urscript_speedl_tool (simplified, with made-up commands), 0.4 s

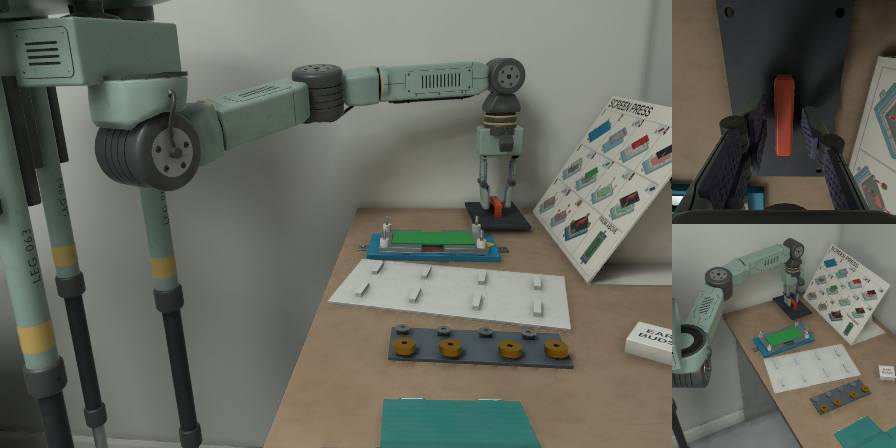R 322 291 1098, 0 100 0, 99 0 -11, 32. Base. Camera 339, -1 29 96, 100 4 0

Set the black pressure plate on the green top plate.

speedl(in_tool([0.001, 0.001, 0.002, 0.00, 0.00, 0.00]), a=5)
rq_move(240)
set_base([0.000, 0.000, 0.000])
